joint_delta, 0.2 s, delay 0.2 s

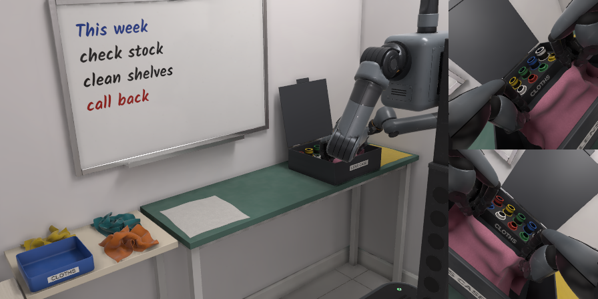R joints -10 38 -51 119 -24 -59 63, 404 -115 83, 10 -1 -99, 99 7 10, 0, tips 17 47 119, 25 59 125, 6 58 125, -13 51 120. L joints 1 34 -58 115 -19 -59 60, 419 49 84, 10 -2 -100, -97 23 -10, 0, tips 19 -42 122, 24 -56 126, 6 -49 125, -13 -48 121. Torso joints 759. Base. Camera -835 1476 740, 78 -54 -30, -58 -81 -5

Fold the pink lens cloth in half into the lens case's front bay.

R496506503512508497496500t504523488i498477490m500487494r500501500 L497500500510499490498500t503469483i498525488m500512493r500500500 B500500500
